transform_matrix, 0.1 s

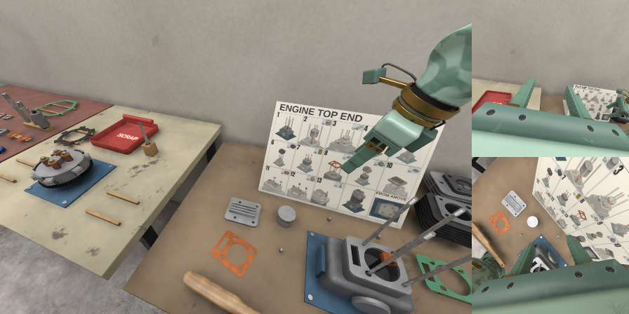R 490 -249 251, 21 17 -96, 68 -73 1, 62. L 496 239 537, 88 -40 -26, -41 -91 0, 60. Base. Head 0 41. Camera 217 1 495, 75 0 -66, 0 -100 0
right matrix: 0.704 0.678 0.210 0.490 0.655 -0.735 0.175 -0.249 0.273 0.015 -0.962 0.251; gripper: 0.062
left matrix: 0.236 -0.411 0.881 0.496 -0.103 -0.912 -0.398 0.239 0.966 0.003 -0.257 0.537; gripper: 0.060
base: 0.000 0.000 0.000
head: 0.001 0.722

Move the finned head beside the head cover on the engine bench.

right matrix: 0.782 0.576 0.238 0.492 0.560 -0.817 0.136 -0.304 0.273 0.027 -0.962 0.245; gripper: 0.072
left matrix: 0.236 -0.411 0.881 0.496 -0.104 -0.912 -0.397 0.238 0.966 0.002 -0.257 0.537
